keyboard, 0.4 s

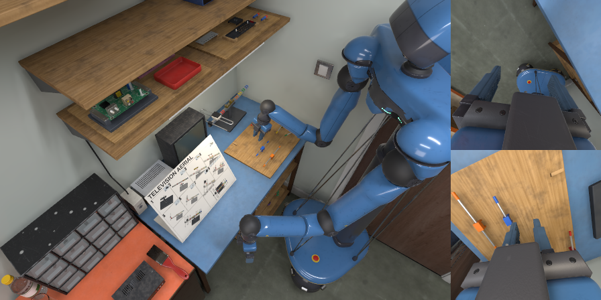R 133 1097 987, -15 99 5, -65 -14 75, 30. L 46 1120 384, 0 100 0, -4 0 100, 94. Base. Camera 1196, -3 77 63, 100 4 0

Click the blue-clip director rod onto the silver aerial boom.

R> d23 f29 s24 q10 l5
